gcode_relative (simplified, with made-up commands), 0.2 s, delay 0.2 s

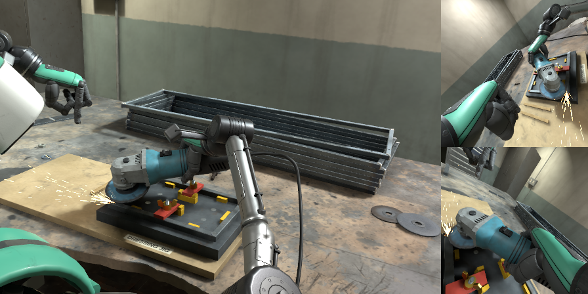R 659 32 116, 8 31 -95, 55 78 30, 21, tips 23 28 122, 20 71 124, 4 58 122, -12 64 120, -26 69 109. L 560 278 205, 19 -14 -97, -79 56 -24, 0, tips 21 -44 80, 18 -45 124, 6 -44 74, -10 -40 66, -23 -38 60. Base. Camera 6 -509 500, 77 53 -35, 59 -80 7

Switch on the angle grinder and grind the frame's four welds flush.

T1 G91 G1 X0.4 Y0.3 Z0.0 A0.0 B0.0 C0.0 S5.9
